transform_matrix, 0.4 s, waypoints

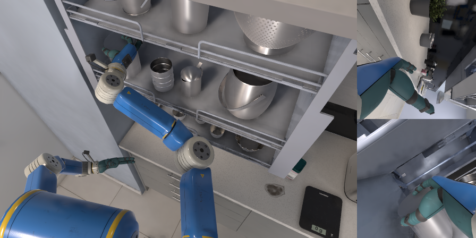R 692 212 712, 68 70 -22, 73 -67 11, 84, tips 16 -2 125, 24 76 126, 6 118 122. L 491 244 149, -2 -86 51, -63 41 66, 96, tips 15 13 123, 22 -106 124, 4 -107 125. Base. Camera 72 -205 1264, 54 19 -82, 27 -96 -4
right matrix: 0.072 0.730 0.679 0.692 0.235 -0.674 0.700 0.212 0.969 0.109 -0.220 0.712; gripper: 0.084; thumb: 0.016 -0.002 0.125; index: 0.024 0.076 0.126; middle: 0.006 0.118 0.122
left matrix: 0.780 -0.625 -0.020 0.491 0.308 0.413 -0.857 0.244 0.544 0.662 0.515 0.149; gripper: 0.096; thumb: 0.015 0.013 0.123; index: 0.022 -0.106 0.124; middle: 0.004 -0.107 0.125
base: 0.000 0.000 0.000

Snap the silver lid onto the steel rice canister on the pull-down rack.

right matrix: 0.100 0.730 0.676 0.696 0.236 -0.677 0.697 0.211 0.967 0.090 -0.240 0.696; gripper: 0.069; thumb: 0.017 0.031 0.124; index: 0.020 0.071 0.125; middle: 0.004 0.091 0.126
left matrix: 0.781 -0.624 -0.019 0.493 0.308 0.412 -0.858 0.244 0.543 0.664 0.513 0.148; thumb: 0.016 0.013 0.123; index: 0.021 -0.106 0.124
